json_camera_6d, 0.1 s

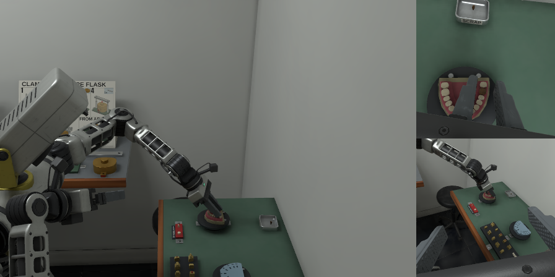R -251 138 1071, 45 1 89, 88 -17 -45, 110. L 32 242 1547, 61 74 28, -13 44 -89, 24. Camera 975, 4 -90 -44
{"right": {"position": [-0.251, 0.138, 1.071], "rotation": [-0.145, -0.986, 0.085, 0.879, -0.168, -0.447], "gripper": 0.110}, "left": {"position": [0.032, 0.242, 1.547], "rotation": [0.782, -0.506, -0.364, -0.131, 0.437, -0.890], "gripper": 0.024}}

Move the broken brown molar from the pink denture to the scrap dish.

{"right": {"position": [-0.251, 0.138, 1.071], "rotation": [-0.145, -0.986, 0.085, 0.879, -0.168, -0.447], "gripper": 0.110}, "left": {"position": [0.033, 0.247, 1.551], "rotation": [0.782, -0.507, -0.363, -0.131, 0.437, -0.890], "gripper": 0.024}}
